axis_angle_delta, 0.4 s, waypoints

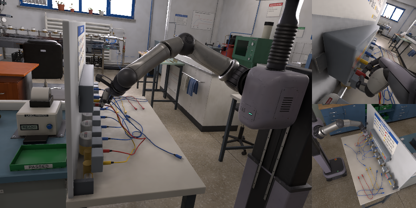R 650 -228 1032, 48 -3 -88, -6 -100 0, 1, tips 15 28 90, 16 47 92, 5 38 52, -9 36 47. Base. Camera 677 632 1352, -28 -90 -32, -96 26 10

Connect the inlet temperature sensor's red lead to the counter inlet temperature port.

position: 1.0 0.3 0.1; rotation: -0.34 -0.61 0.71 0.1; gripper: 0.0; thumb: 0.5 2.3 -1.5; index: 0.5 -2.1 -1.7; middle: 0.0 0.0 0.0; ring: 0.0 0.0 0.0
base: 0.0 0.0 0.0
